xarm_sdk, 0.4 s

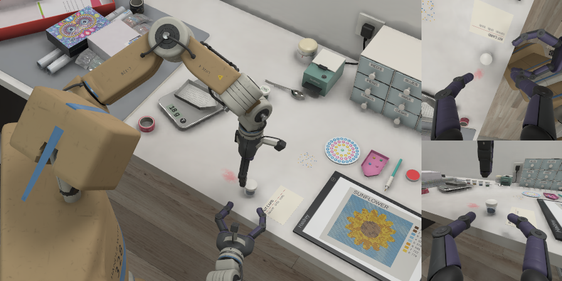R 434 141 40, 41 90 -12, 91 -42 0, 59, tips 0 -38 146, 0 38 147. L 452 210 120, -1 0 -100, -44 -90 0, 69, tips 0 43 146, 0 -42 147. Camera 151 -802 1501, 13 62 -77, 98 -19 1
right.set_servo_cartesian([434.2, 141.3, 40.3, 179.1, -83.2, 66.3])
right.set_gripper_position(399)
right.move_thumb(0.0, -38.1, 145.7)
right.move_index(0.0, 37.7, 146.7)
left.set_servo_cartesian([452.3, 210.1, 120.1, -179.9, 0.5, -26.4])
left.set_gripper_position(465)
left.move_thumb(0.0, 43.3, 146.3)
left.move_index(0.0, -42.4, 146.6)

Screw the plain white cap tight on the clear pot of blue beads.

finish()
